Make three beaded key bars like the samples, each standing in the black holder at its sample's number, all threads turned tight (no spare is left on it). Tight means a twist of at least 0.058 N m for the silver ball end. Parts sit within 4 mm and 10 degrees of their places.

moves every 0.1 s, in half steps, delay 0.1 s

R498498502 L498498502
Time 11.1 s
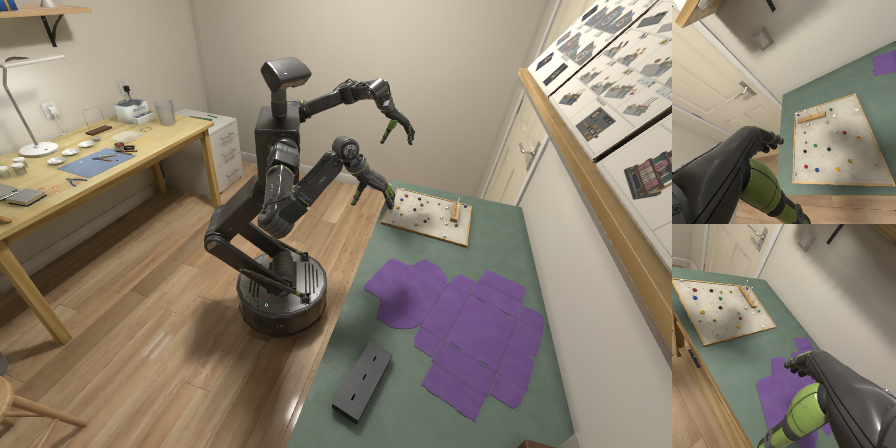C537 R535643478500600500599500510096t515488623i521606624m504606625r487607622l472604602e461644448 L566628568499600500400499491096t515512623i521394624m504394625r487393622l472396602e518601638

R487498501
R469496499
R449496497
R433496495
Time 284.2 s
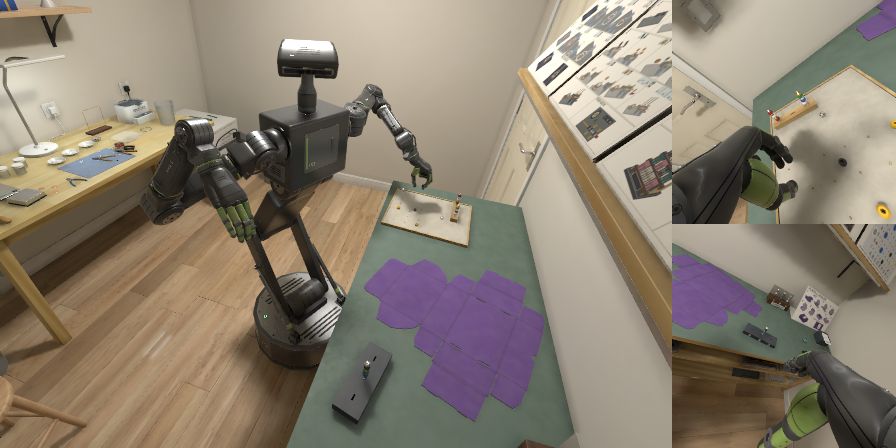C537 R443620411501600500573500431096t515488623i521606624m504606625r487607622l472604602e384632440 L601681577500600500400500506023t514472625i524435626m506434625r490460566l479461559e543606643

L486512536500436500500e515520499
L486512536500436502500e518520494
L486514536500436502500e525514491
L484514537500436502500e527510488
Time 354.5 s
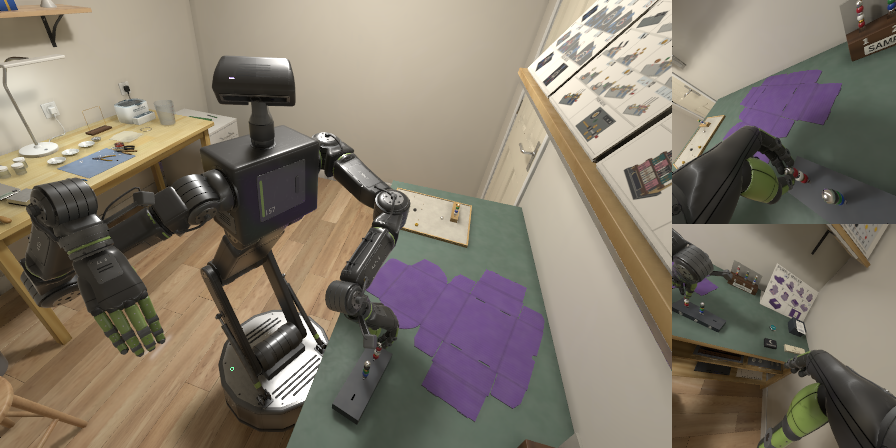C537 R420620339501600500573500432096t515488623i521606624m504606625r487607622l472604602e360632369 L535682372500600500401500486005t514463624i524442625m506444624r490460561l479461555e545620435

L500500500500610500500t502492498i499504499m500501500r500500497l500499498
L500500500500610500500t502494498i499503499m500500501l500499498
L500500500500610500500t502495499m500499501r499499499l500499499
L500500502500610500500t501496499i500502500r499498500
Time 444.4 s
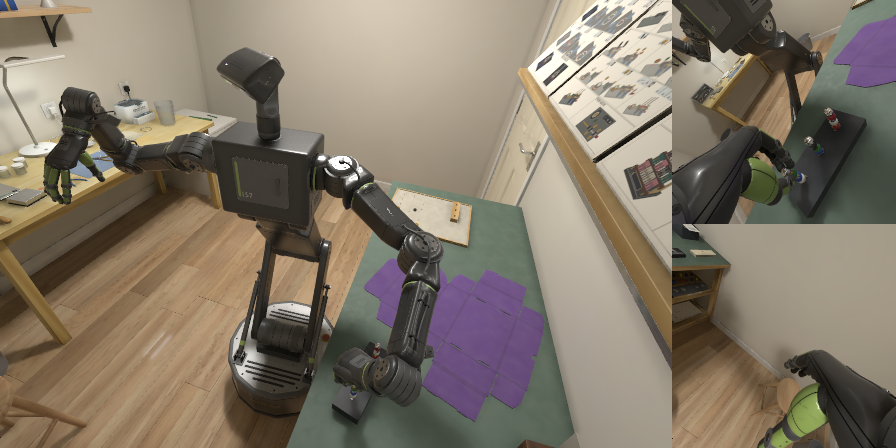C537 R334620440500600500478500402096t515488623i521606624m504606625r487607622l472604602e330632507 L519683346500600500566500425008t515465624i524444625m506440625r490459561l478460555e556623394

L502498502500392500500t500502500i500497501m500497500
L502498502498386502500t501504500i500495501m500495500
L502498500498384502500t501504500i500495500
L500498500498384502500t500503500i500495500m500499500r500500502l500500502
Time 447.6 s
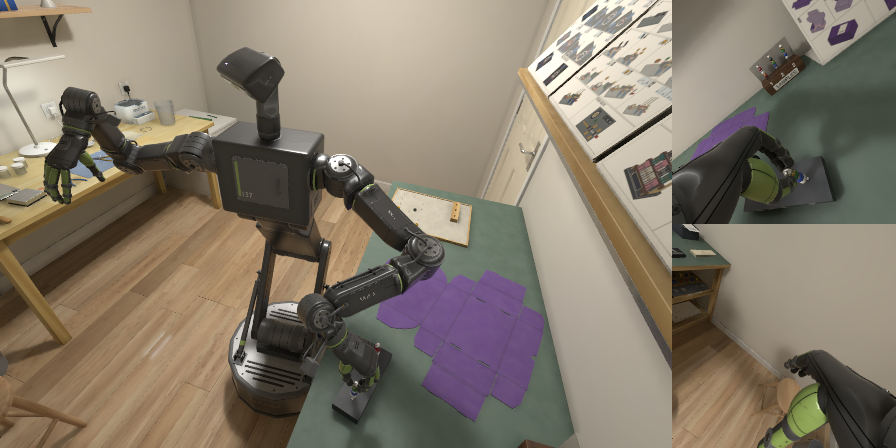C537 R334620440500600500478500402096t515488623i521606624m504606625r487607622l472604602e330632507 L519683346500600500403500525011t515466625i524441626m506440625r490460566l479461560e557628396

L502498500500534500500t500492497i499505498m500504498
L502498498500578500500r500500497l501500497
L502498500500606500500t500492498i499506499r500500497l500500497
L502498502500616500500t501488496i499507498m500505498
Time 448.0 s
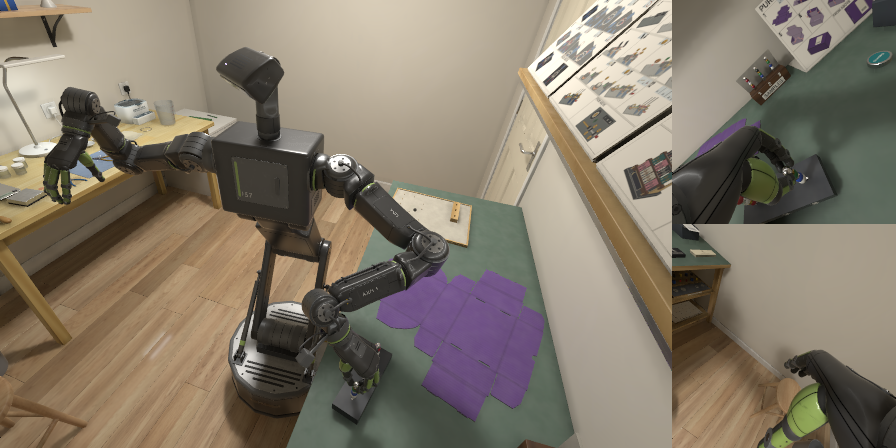C537 R334620440500600500478500402096t515488623i521606624m504606625r487607622l472604602e330632507 L519683346500600501419500558007t515464624i524442625m506442624r491460562l480461556e565625403

L502498502500618500500t501485495i499508497m500506498r500500497l500500498e567458576
L502498502500618500500t501486495l500499498
L500498502500606500500t501488496i498506498m500505498r499500497
L500498502500590502500t501489497m500504498r499499498l500499498
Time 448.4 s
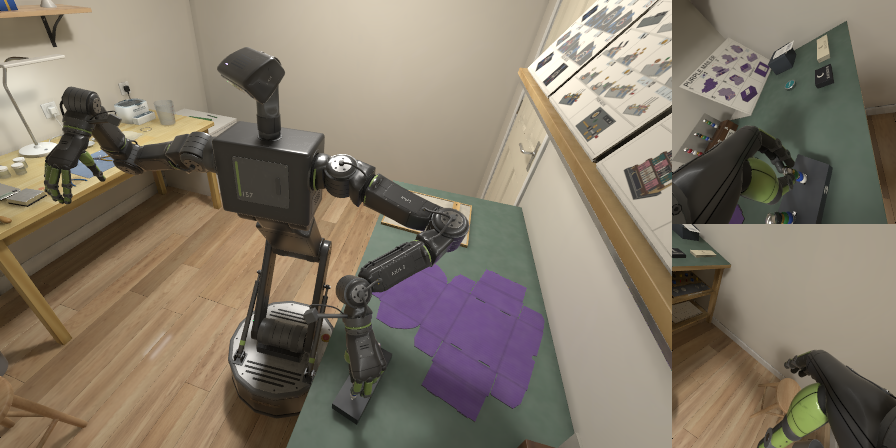C537 R335620440500600500478500402096t515488623i521606624m504606625r487607622l472604602e330632507 L519683346501600501490499600006t515463624i524443625m506442625r491460559l479460553e577617418

L500500500500580502500t501490497i499505498
L502500500500574500500t501491497r500499499l500499499
L502498500500570500500t501493498i499504499m500503500r500499499
L502498500502568500500m500502499l500499499
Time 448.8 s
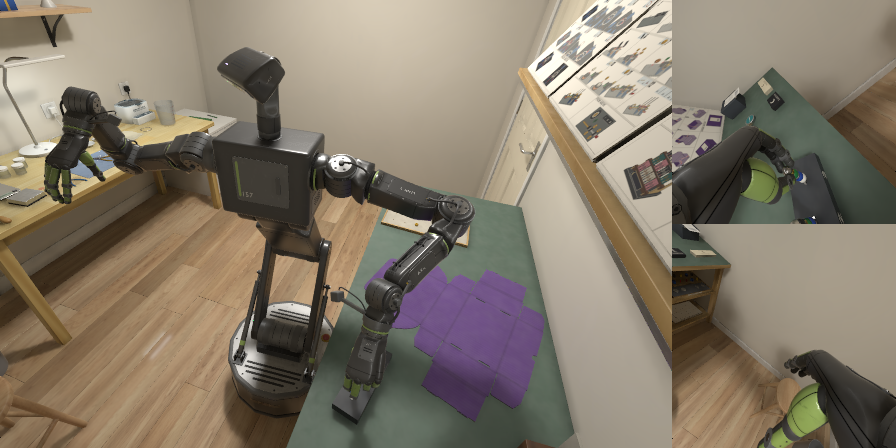C537 R335620440500600500478500402096t515488623i521606624m504606625r487607622l472604602e330632507 L519683346501600500551499586007t516464624i524442625m506442625r490459557l478459551e580615423

L502498500502568500500t500493498r500498499
L500500500500568502500t500494498i499504499m500502499
L500498500500570502500t500495499r500499500l500500501
L500498500500574500500m500502500r500500501
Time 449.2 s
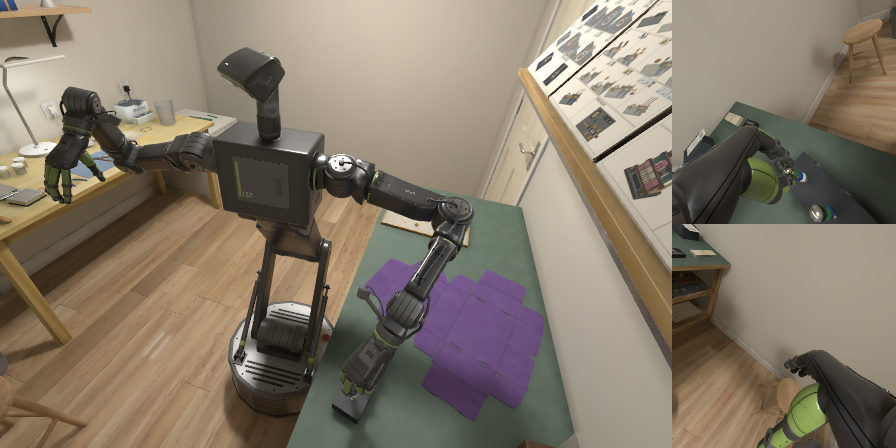C537 R335620440500600500478500402096t515488623i521606624m504606625r487607622l472604602e330632507 L519683346500600500586500551008t516464624i523442626m506441625r490457556l478459551e578617419

L500498500500588500500l501500502
L500498502500606500500t500496499i500502499m500501500r500500502
L500498502500616500500t500497499r500501502l501501502
L500498500500616498500m500500499r500501503l500501502
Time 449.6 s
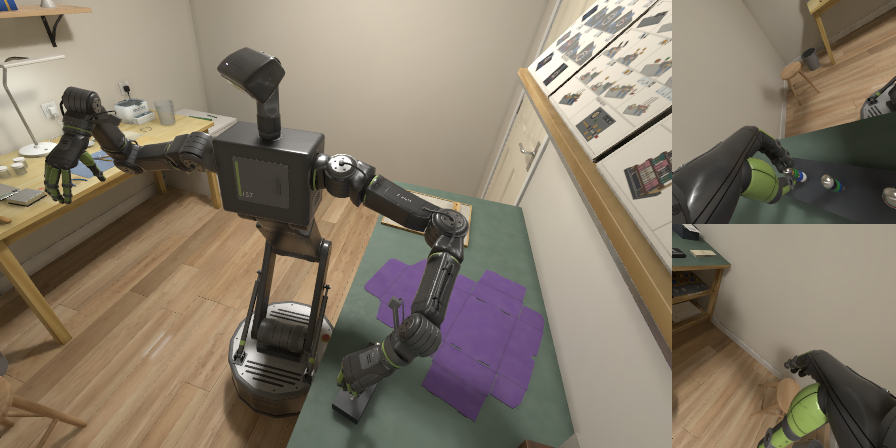C537 R335620440500600500478500402096t515488623i521606624m504606625r487607622l472604602e330632507 L519683346500600500600500491008t516465625i524442626m506442625r490458558l479459553e569622406

L500500500500618498500t499498499i500501499l500501502e418506418
L500498502502614498500i500501500r500501503l500501502
L502496502500572498500t500495499i499503500m500501500
L502498502500530498500t500491497i499505498m500504499r500500499l501500500
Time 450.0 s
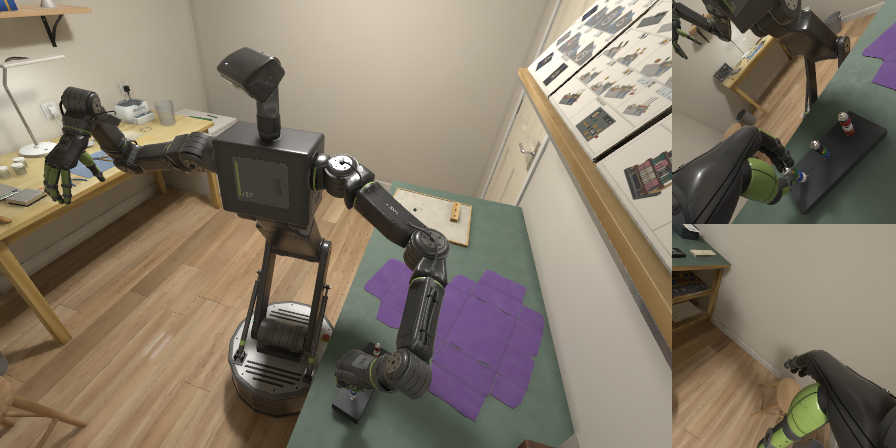C537 R335620440500600500478500402096t515488623i521606624m504606625r487607622l472604602e330632507 L519683346499600500562501422009t516465624i524441626m506441625r490459562l478460555e554623393

Lt501488497i499506498r500500497l501499498
Lt500491497i499505498
Lt500492498i499504499r500500497l500499498
L502498500t500497499i499502499m500501499r499499498l500499498
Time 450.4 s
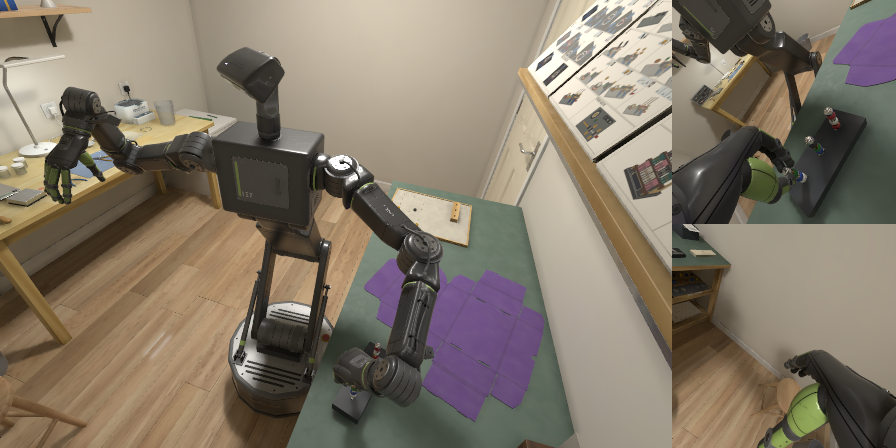C537 R335620440500600500478500402096t515488623i521606624m504606625r487607622l472604602e330632507 L519683346499600500557501418007t516464624i524442625m506441625r490459559l479460554e553623392

L502498500500478498500t500498500i500501500m500501500r500499500l500500499
L502498502498434498500t500499500i500501500m500501500r500500501l500501501e548494535
L502498502498398500500t500501500i500498500m500498500
L503498503498386502500t501503500i500496500m500496500
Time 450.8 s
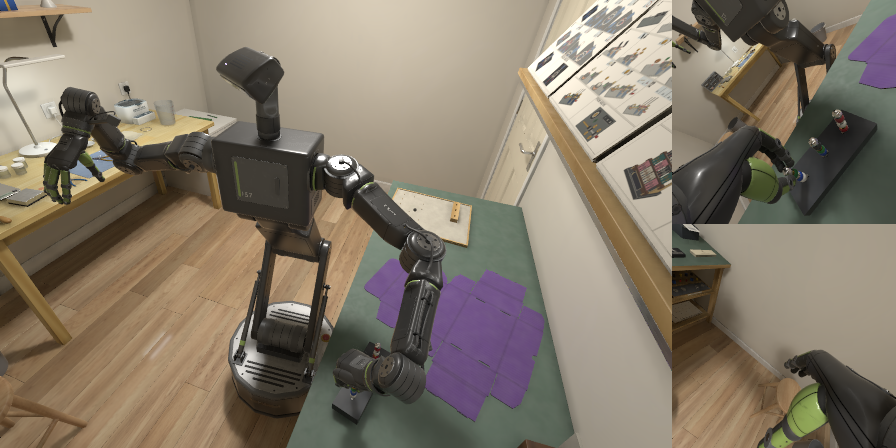C537 R334620440500600500478500402096t515488623i521606624m504606625r487607622l472604602e330632507 L519683346501600500586499449010t515466625i524441626m506440625r490459559l478460553e562622399

L502498502500384502500t501503500i500496500
L500498502500382502500t500503500i500497500r500500501l501500501e566474580
L500498502498390502500r500500502l501501503
L500498502496408501500l500501504
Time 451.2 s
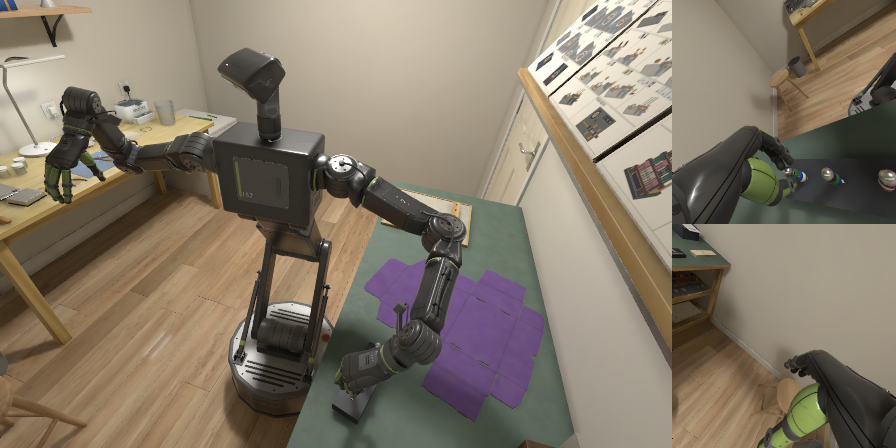C537 R335620440500600500478500402096t515488623i521606624m504606625r487607622l472604602e330632507 L520683346501600501598499520017t516469625i524437626m506437625r490459560l479460554e575618415

L498500502498420502500r500500502
L500498502498428502500r500500502l500500502
L500498502498430502500l500500502
L500498502500432502500r500500502
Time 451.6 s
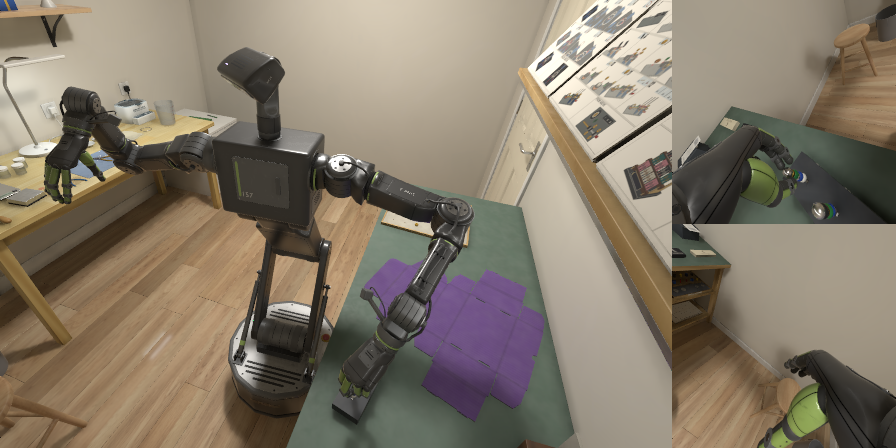C537 R335620440500600500478500402096t515488623i521606624m504606625r487607622l472604602e330632507 L520683346501600500571499571017t515469625i524437626m506437625r490459563l478461558e579615422

L500500500500434502500r500500502
L500500500500428500500r500500502
L498498498498422500500
L500496498498416502500r500501501
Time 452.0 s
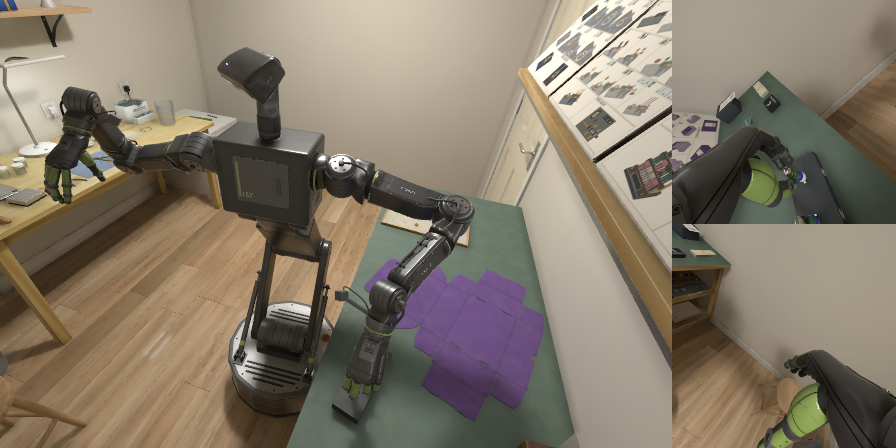C537 R335620440500600500478500402096t515488623i521606624m504606625r487607622l472604602e330632507 L519683346500600501527499596017t515469625i524437626m506437625r490459565l478461559e579616421

L500496498498404502500
L502498498500392500500
L500498498500384500500e442536422
L502500498500382500500
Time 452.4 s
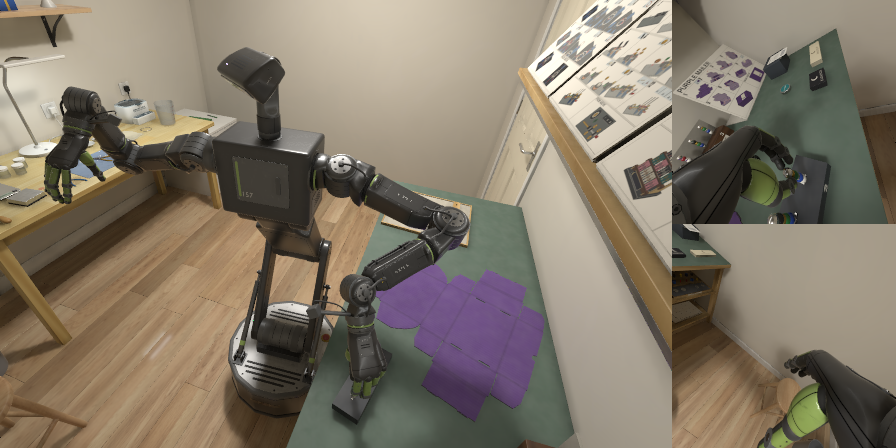C537 R335620440500600500478500402096t515488623i521606624m504606625r487607622l472604602e330632507 L519683346499600500446499584017t515469625i524437626m506437625r490460566l478461559e571623409

L502498500500384498500
L502500502502388498500e426528435
L501500504502426498500
L502498502500470498500
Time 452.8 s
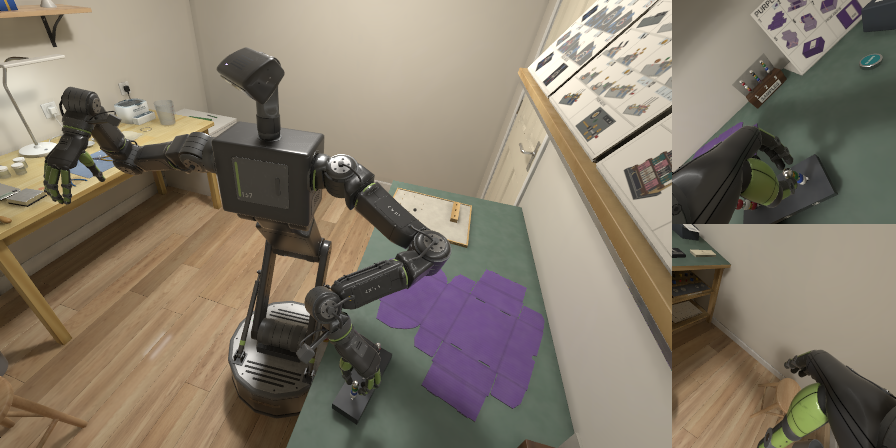C537 R334620440500600500478500402096t515488623i521606624m504606625r487607622l472604602e330632507 L519683346500600499405500530017t515469625i524437626m506437625r490460566l478461559e557629397

hold
hold
Lt500495500i500505500m500505500
Lt500490498i499505499m500504499
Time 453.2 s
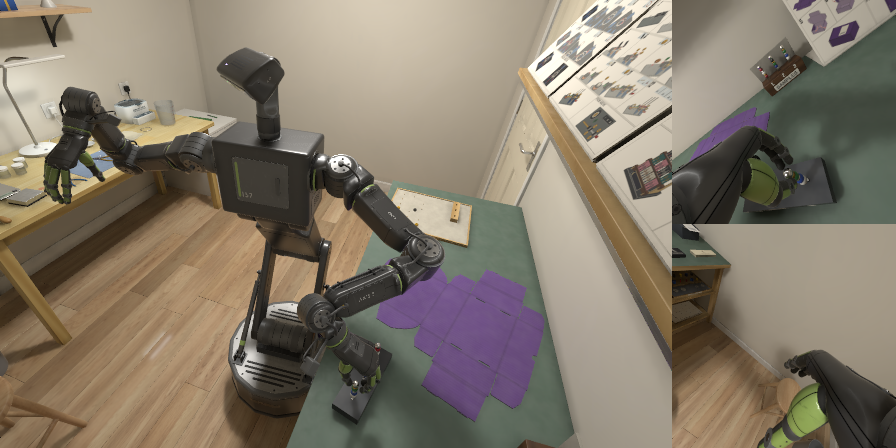C537 R335620440500600500478500402096t515488623i521606624m504606625r487607622l472604602e330632507 L520683346501600500403501524015t515468625i524438626m506438625r490460566l478461559e557629396

Lt500496500i500504500m500503500
Lt500492498i499504499m500504499r500500499l501500499
Lt501487495i499507498m499506497r500500497l501500497
Li499506498
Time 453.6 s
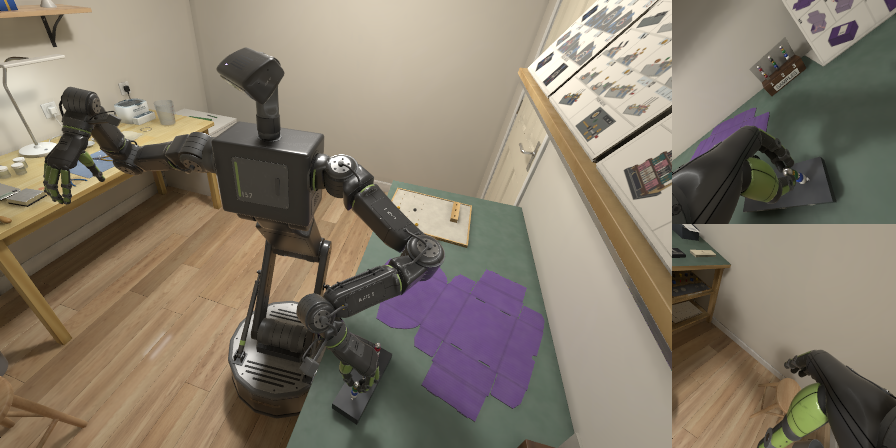C537 R334620440500600500478500402096t515488623i521606624m504606625r487607622l472604602e330632507 L519683346501600500403501525007t515464624i523441625m506441625r490460564l479461558e557629396

L502498502500506500500t501491497i499504498m500504498r500500497l501500497
L502498500500542500500m500503499r500500497
L502498500502586500500t501489496i499505498l500499498e556470543
L502498502502610500500t501488496i499506498m500505498r500500497l500500498
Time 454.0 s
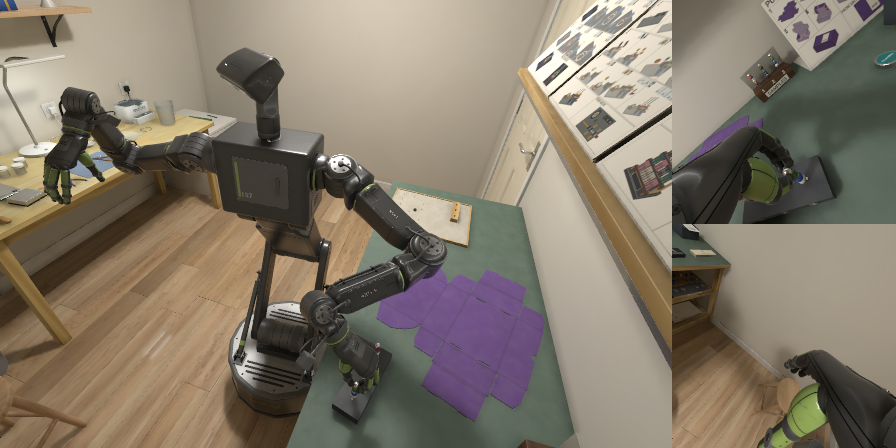C537 R334620440500600500478500402096t515488623i521606624m504606625r487607622l472604602e330632507 L519683346500600500415500553007t515464624i523441625m506442624r491460561l479461555e562626401

L502498502500616500500t501487495l500500498
L502498502500618500500i499507498r499499497l500499498
L502498502500616500500
L500498502500602500500
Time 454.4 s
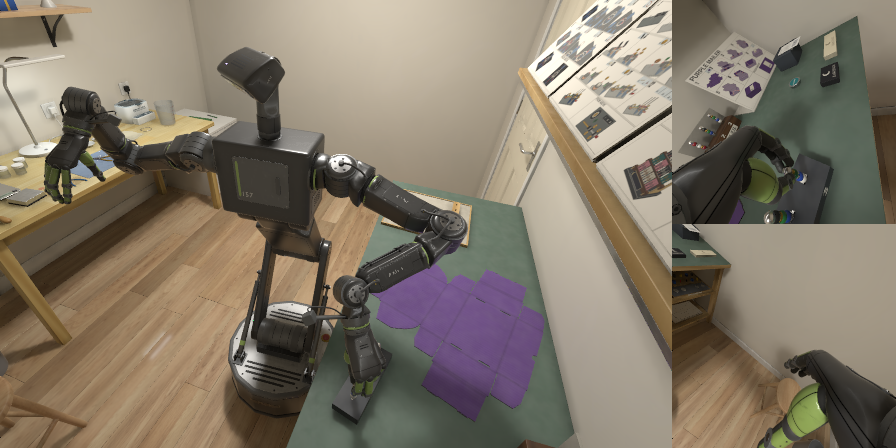C537 R335620440500600500478500402096t515488623i521606624m504606625r487607622l472604602e330632507 L519683346501600501494499600006t516463623i524441625m506442624r490459557l479459552e576619416

L500498500500586502500m500506498r500499499l500499499
L502500500502580502500
L502500500502574502500
L502498500500570502500t500488496m500505498r500498499
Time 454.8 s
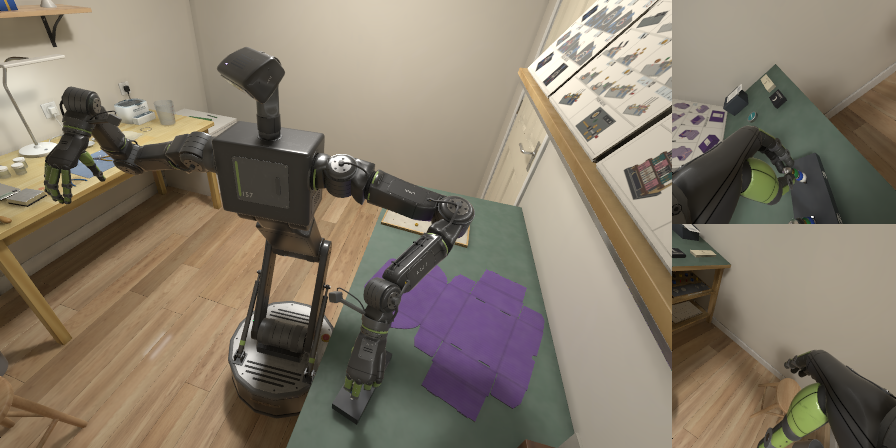C537 R335620440500600500478500402096t515488623i521606624m504606625r487607622l472604602e330632507 L519683346500600501548499588006t516463623i524442625m506442625r490459557l478459551e580615423

L502498500500568500500
L502500500500568500500
L498498500500568500500t500489497i499506498m500504498
L498498502500570500500e484506470
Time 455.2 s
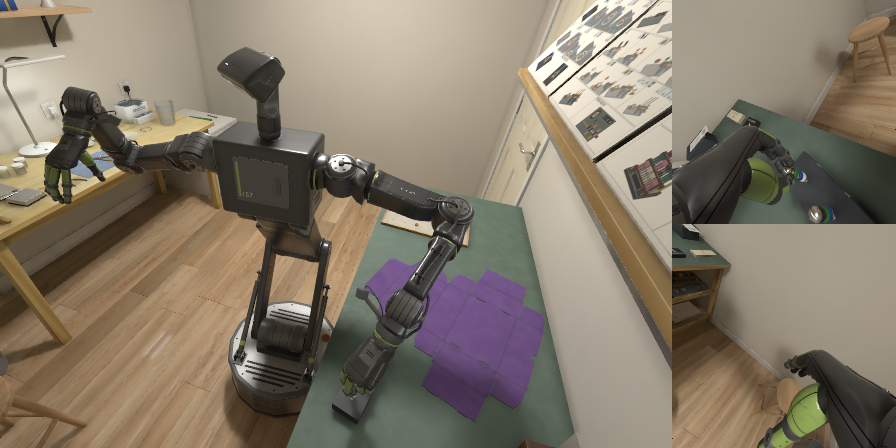C537 R335620440500600500478500402096t515488623i521606624m504606625r487607622l472604602e330632507 L519683346500600500584499554006t516463624i524442625m507442625r490457556l478459551e578616420

L500498502500576500500
L502498500500592500500t500491497i498505499m499503499
L500500500500608500500t500492497i499504498
L500498500500616500500t500493498i499504499m500502499
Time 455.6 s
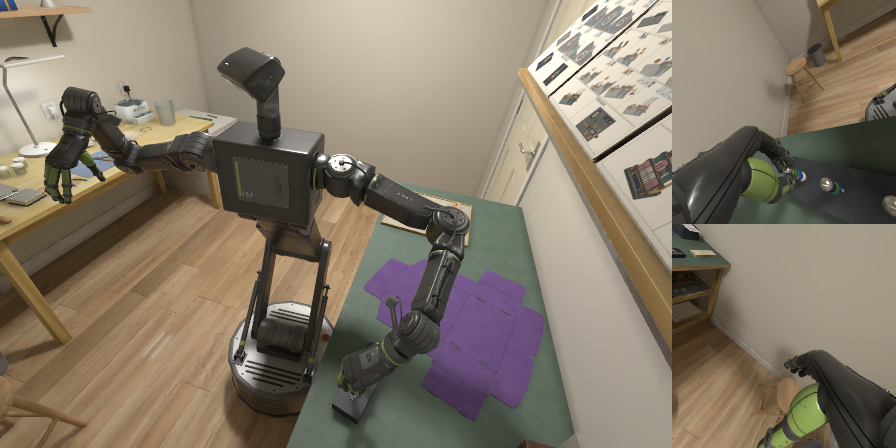C537 R335620440500600500478500402096t515488623i521606624m504606625r487607622l472604602e330632507 L519683346500600500599500487007t516463624i524442625m506442625r490457556l478459551e571620409

L500498500502616498500t499494498
L500498502502616498500t499493498
L500498502500606498500e426500436
L502498502500566498500t499493498
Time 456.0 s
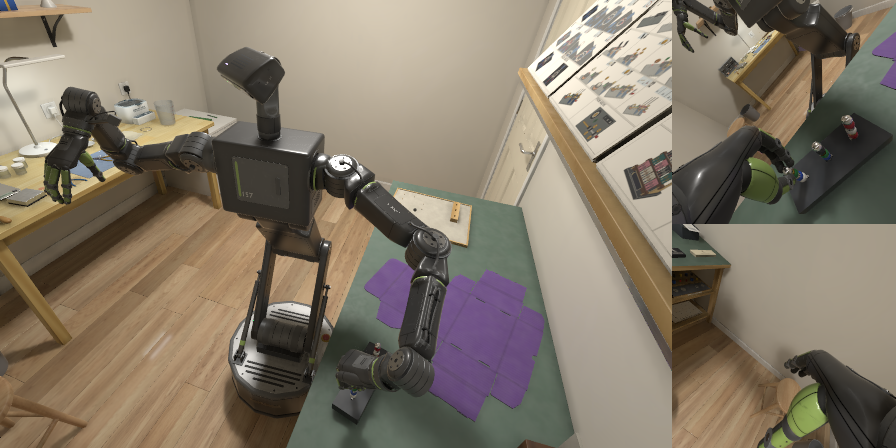C537 R335620440500600500478500402096t515488623i521606624m504606625r487607622l472604602e330632507 L519683346499600500566501425007t516464624i524441625m506442624r490457556l478459551e556623394

Lt499494498
Li499504498m500501500
Lt499495498r500500501
Lt499494498
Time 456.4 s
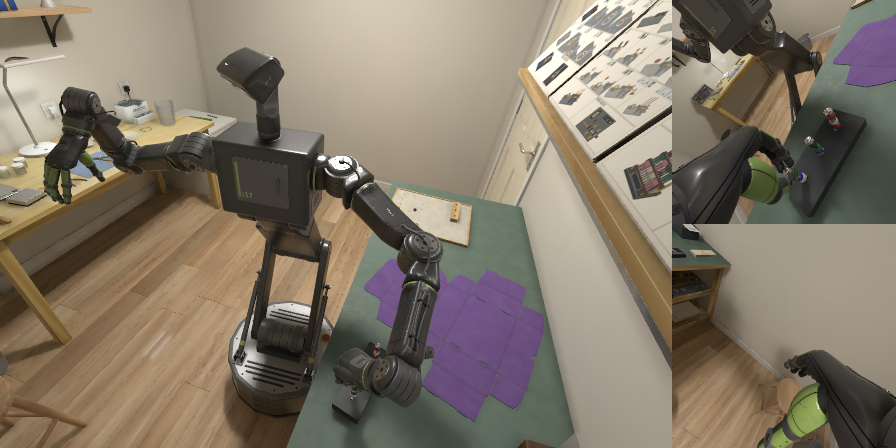C537 R335620440500600500478500402096t515488623i521606624m504606625r487607622l472604602e330632507 L519683346500600500558500418008t516464624i524441625m506442625r490457557l478459551e553623392

Lt499493498
L500498502500470500500t499497499i500502499
L500498502498424500500t500501500i500499500m500499500r500500499
L503498503498392500500t500503500i500498500m500497500
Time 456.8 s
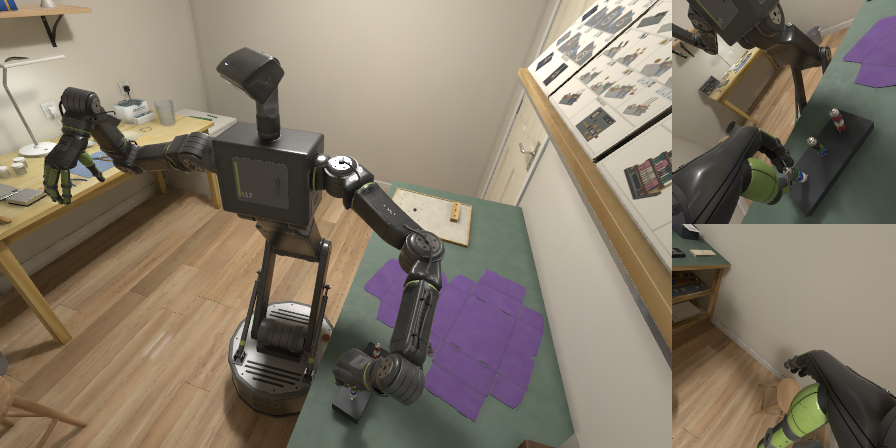C537 R334620440500600500478500402096t515488623i521606624m504606625r487607622l472604602e330632507 L519683346501600500582499443010t515466624i524440625m506441625r490457556l478459551e558623396

L503498503498382502500t501503500i500496500m500496500e581484577
L502498502500380502500i500497500
L500498502500384502500t500502500r500502502l500501502
L500498502498394502500t499502500r500501504l500502505
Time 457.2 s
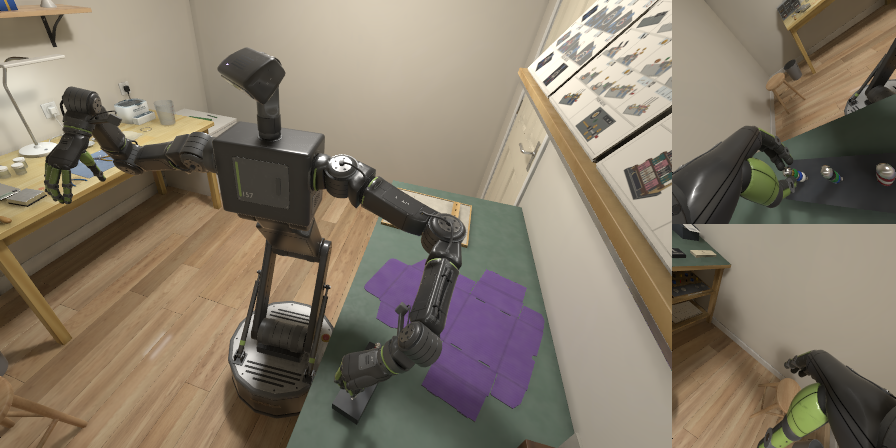C537 R335620440500600500478500402096t515488623i521606624m504606625r487607622l472604602e330632507 L520683346501600501597499525016t516468624i524437625m506437625r490458557l478459552e573619412

L498496502498412502500r500501503l500501504
L498498502498426502500r500501506
L500498500498436502500m500499500l501500502
L500498500498462502500r500501505
